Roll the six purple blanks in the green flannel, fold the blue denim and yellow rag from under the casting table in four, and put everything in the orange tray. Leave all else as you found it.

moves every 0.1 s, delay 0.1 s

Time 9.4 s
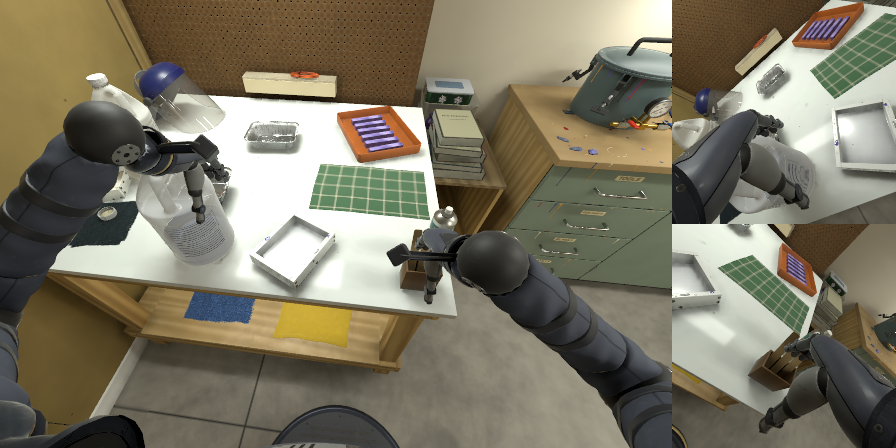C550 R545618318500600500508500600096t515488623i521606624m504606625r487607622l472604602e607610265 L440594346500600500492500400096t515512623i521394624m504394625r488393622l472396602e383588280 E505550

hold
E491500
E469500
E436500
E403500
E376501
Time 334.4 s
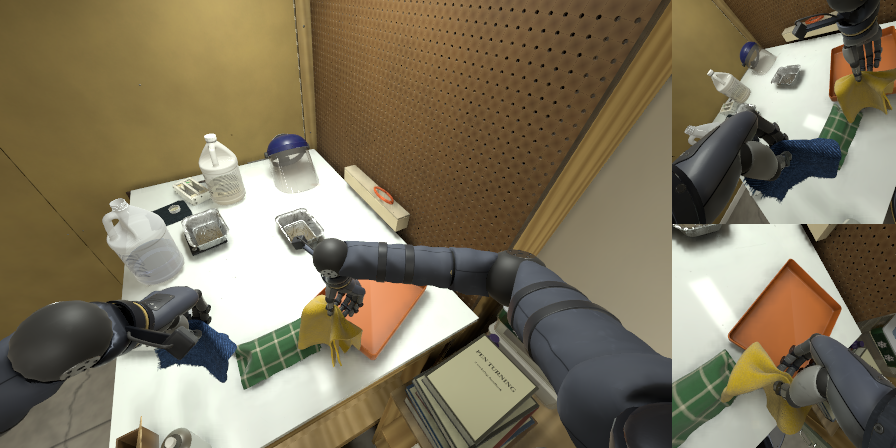C542 R501655342473591469560541569010t515537624i521562625m504562624r487558621l472560609e576594318 L441617306500600500490500401000t514455621i521440625m504442625r488446621l473444610e376597237 E486542

R514508515497500503500
R514508515497500503500
R514508515498500502500
R514509515498500502500
R513510515498500502500
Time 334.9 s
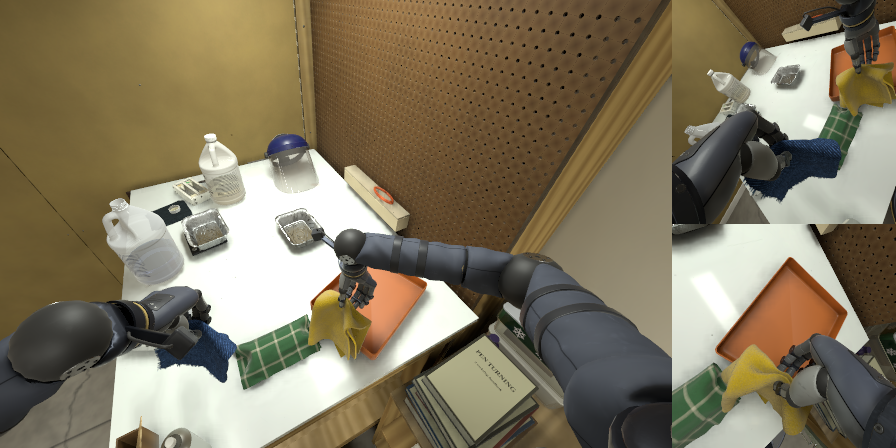C542 R508659350469588464557547567010t515537624i521562625m504562624r487558621l472560609e581594316 L440617306500600500490500401000t514455621i521440625m504442625r488446621l473444610e376597237 E486542

R512509514
R511508512499501501500
R508506509
R506504507499500501500
R503502504
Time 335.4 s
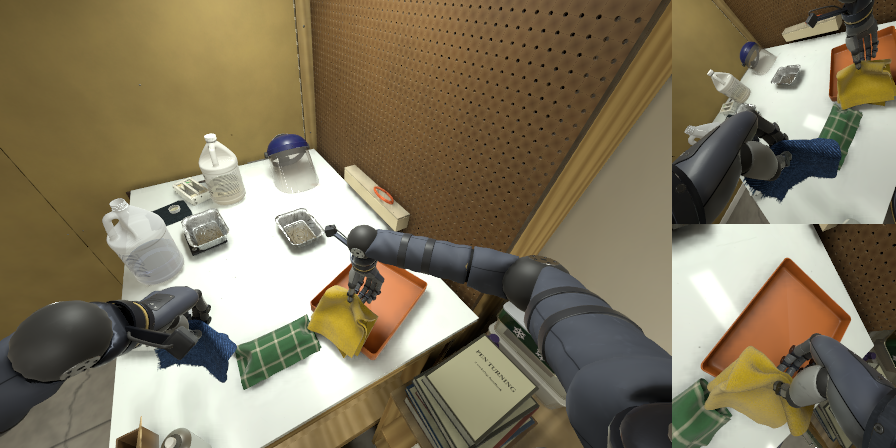C542 R513663355468587462557550566010t515537624i521562625m504562624r487558621l472560609e582594315 L440617306500600500490500401000t514455621i521440625m504442625r488446621l473444610e376597237 E486542

hold
hold
hold
hold
hold
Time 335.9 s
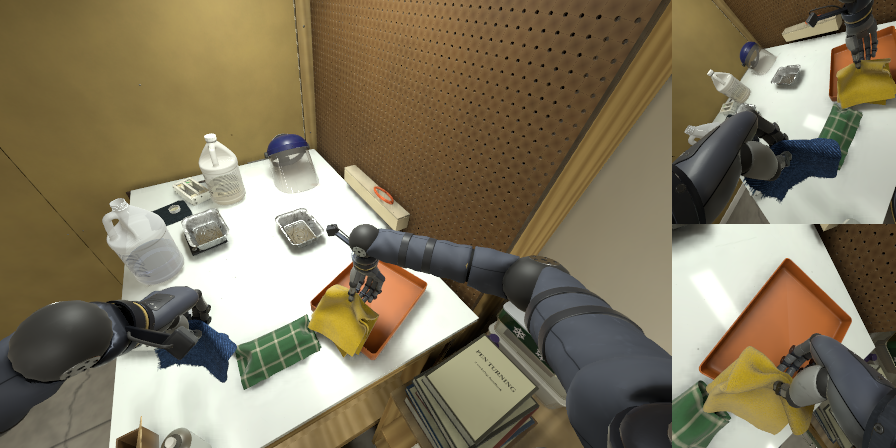C542 R513664356467587462557550566010t515537624i521562625m504562624r487558621l472560609e583594315 L440617306500600500490500401000t514455621i521440625m504442625r488446621l473444610e376597237 E486542

hold
hold
hold
hold
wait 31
R502501502
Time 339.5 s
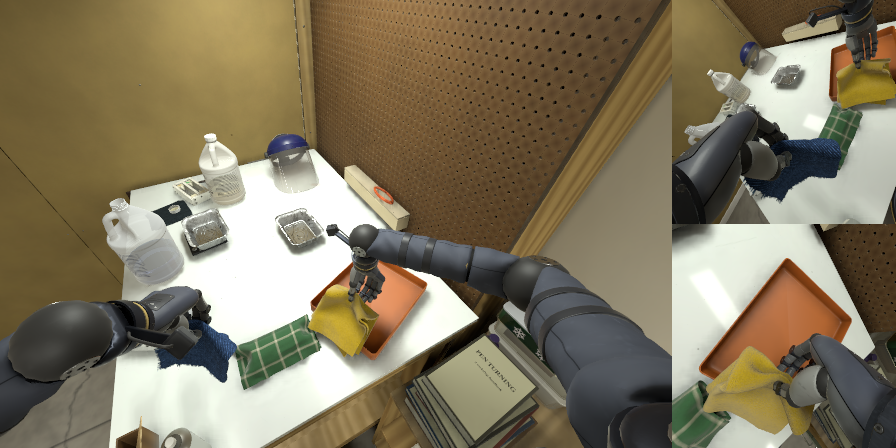C542 R513664356467587462557550566010t515537624i521562625m504562624r487558621l472560609e583594315 L440617306500600500490500401000t514455621i521440625m504442625r488446621l473444610e376597237 E486542

R505503505499500501500
R507506507
R509508509499500501500
R509509510499500501500
R510510511499500501500
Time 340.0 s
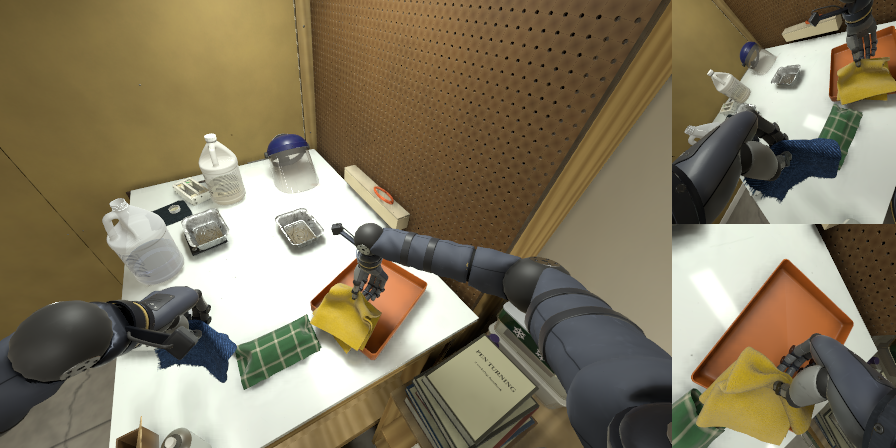C542 R517667360466586461556552565010t515537624i521562625m504562624r487558621l472560609e583595315 L440617306500600500490500401000t514455621i521440625m504442625r488446621l473444610e376597237 E486542

R511511512499500501500
R511511512499500501500
R510511511499500501500
R510511511499500501500
R510511512499500501500
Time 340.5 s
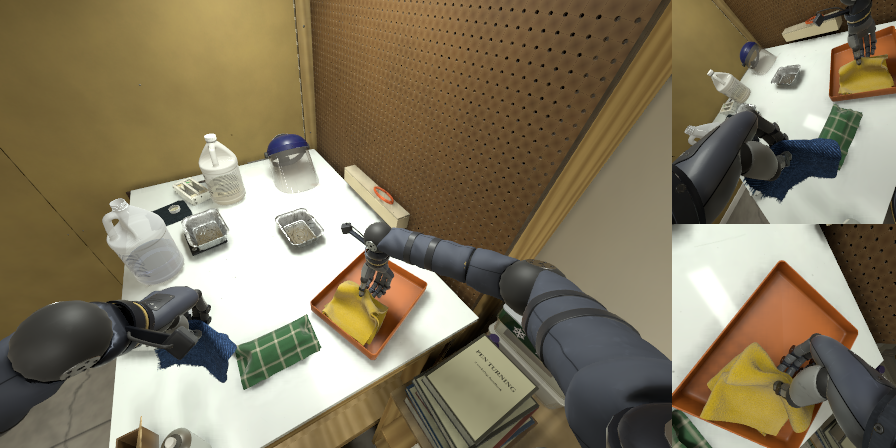C542 R522673366465584459555554564010t515537624i521562625m504562624r487558621l472560609e581596315 L440617306500600500490500401000t514455621i521440625m504442625r488446621l473444610e376597237 E486542

R509512512499500501500
R509511510
R508510508499501501500
R506508506
R504506505
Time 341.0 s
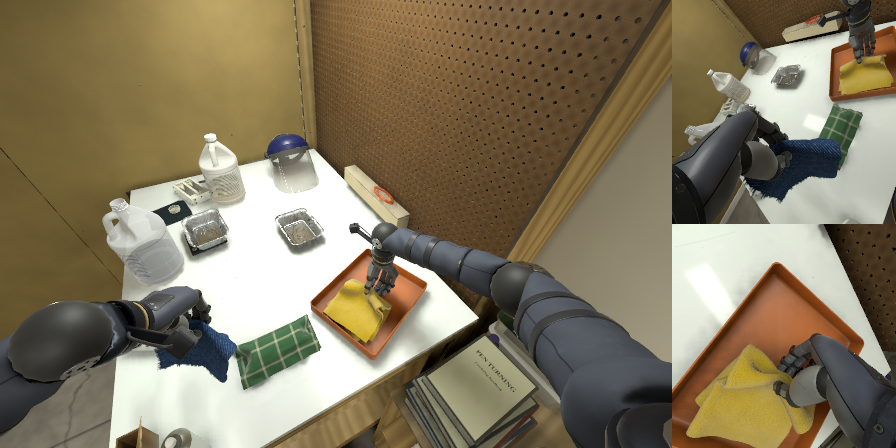C542 R526679371463583458554556563010t515537624i521562625m504562624r487558621l472560609e578598315 L440617306500600500490500401000t514455621i521440625m504442625r488446621l473444610e376597237 E486542

R503503503
hold
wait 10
R500500500
R501501501500499500500t502515494i500492498m500497500r500501500l500501500
R501502501t501503498i500498499m500500501r500504500l500504500
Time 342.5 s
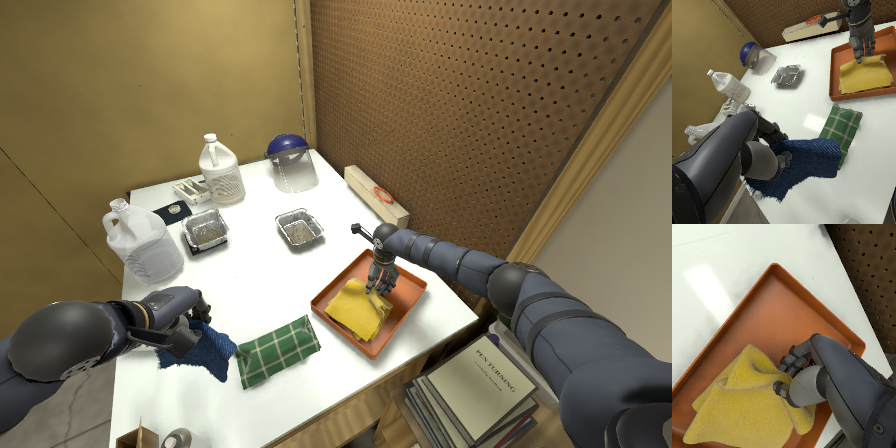C542 R527680372464583458554556563010t515537624i521562625m504562624r487558621l472560609e577598315 L440617306500600500490500401000t514455621i521440625m504442625r488446621l473444610e376597237 E486542

R501503501t500494500i500502500m500503501r500507500l500507500
R501503501501500500500t500490501i500505501m500505501r500508500l500508500
R501502501t500492500r500505500
R502501502502500499500t501490500i500507500m500506500r500506500l500506500
R502500503502500498500t500496500i500503500m500502500r500503500l500503500
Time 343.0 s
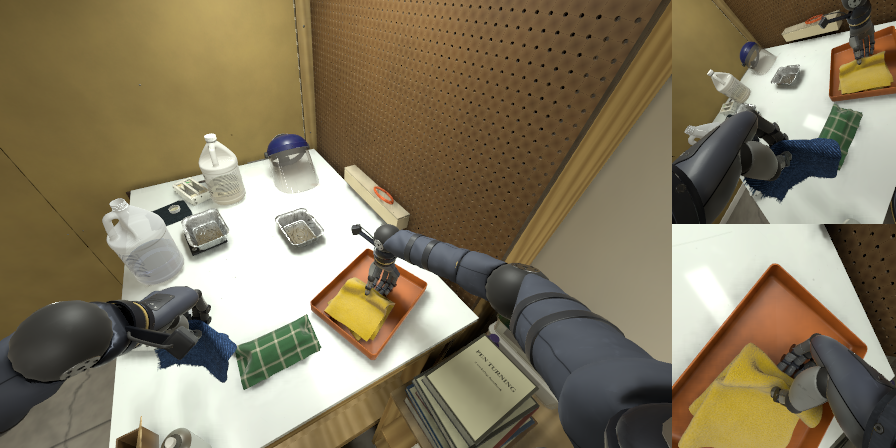C542 R528681373464584459554554564027t515526624i521568626m504568625r487567621l472569609e577598315 L440617306500600500490500401000t514455621i521440625m504442625r488446621l473444610e376597237 E486542

R502499503502500497500t500496500i500504500m500504500r500505500l500505500
R502499502503500497500t500498500i500503500m500503500r500504500l500504500
R503500502503500498500t500497500i500504500m500505500r500505500l500505500
R503500503503500498500
R503499503503500498500t500496500i500504500m500504500r500504500l501504500
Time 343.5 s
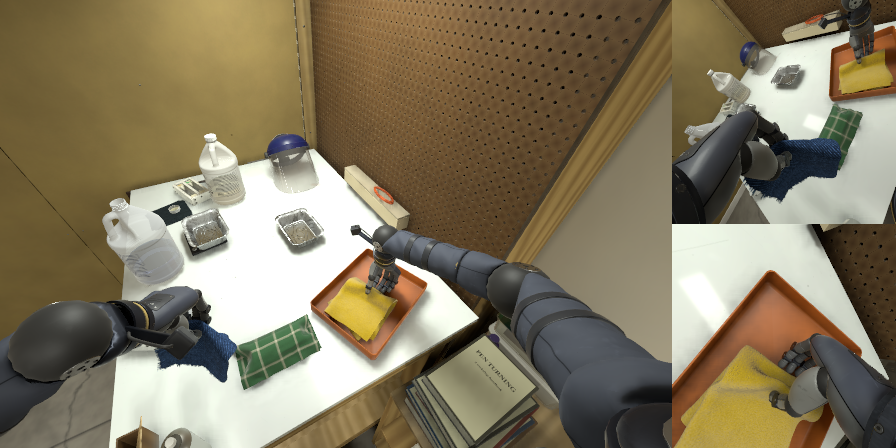C542 R530681375468588463557548567038t515521624i521574626m504574625r487574621l472576609e577598315 L440617306500600500490500401000t514455621i521440625m504442625r488446621l473444610e376597237 E486542

R502499503502500498500
hold
Rl500501500
hold
hold
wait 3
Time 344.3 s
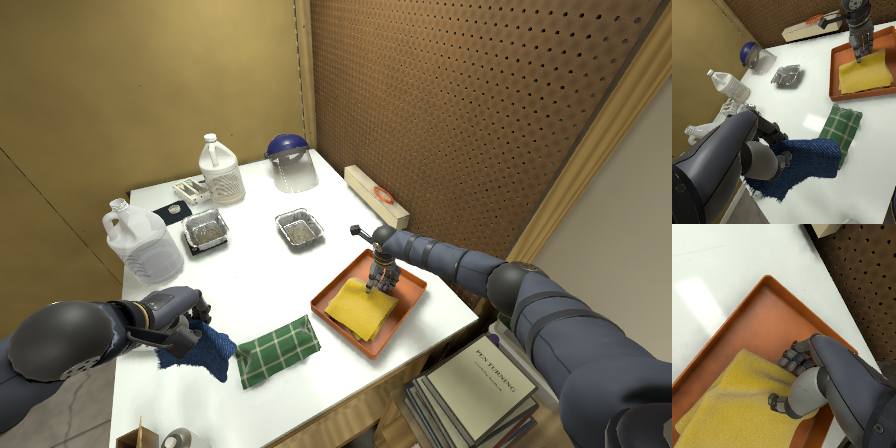C542 R530681375470589465558546567044t515518624i521576626m504576625r487577621l473579609e577598315 L440617306500600500490500401000t514455621i521440625m504442625r488446621l473444610e376597237 E486542

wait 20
R505500496501500499500t500501500i500499500m500499500r500499500l500499500
R509501492
R507501492
R501500494500501500500
R497500496
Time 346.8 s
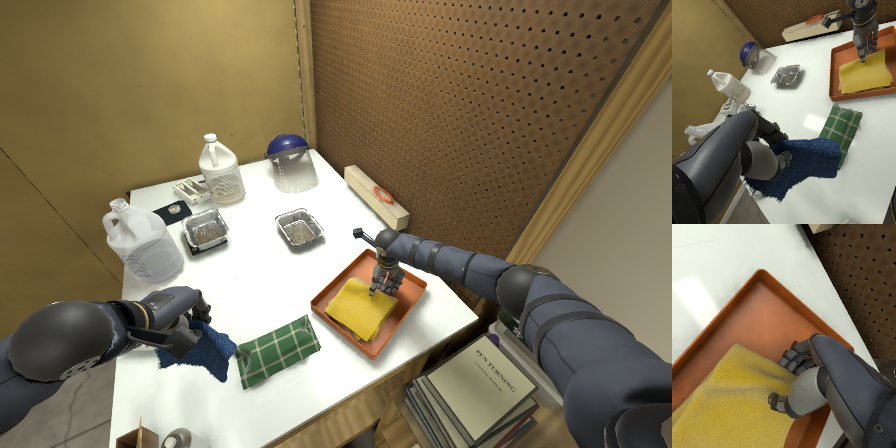C542 R532681373470589466558545568042t515518624i521576626m504575625r487576621l473578609e581598314 L440617306500600500490500401000t514455621i521440625m504442625r488446621l473444610e376597237 E486542

R496500496
R496500496
R497500496
R497500496
R497500496
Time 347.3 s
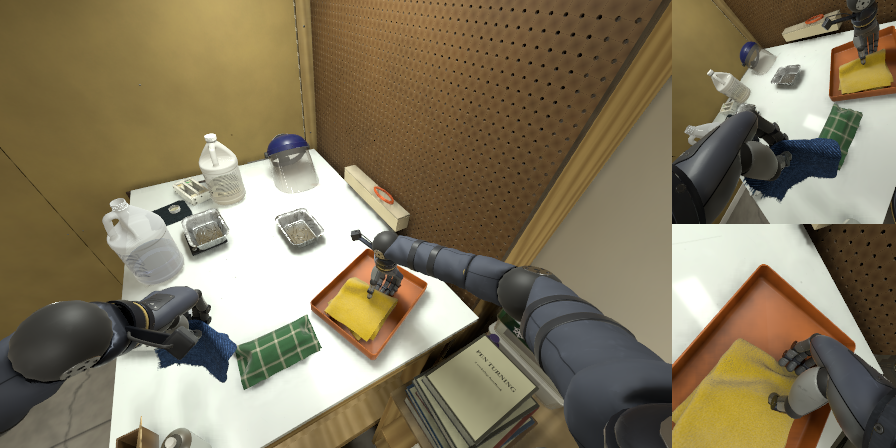C542 R531681371471589466559545567042t515518624i521576626m504575625r487576621l473578609e581598313 L440617306500600500490500401000t514455621i521440625m504442625r488446621l473444610e376597237 E486542

hold
R499500499
hold
hold
hold
hold
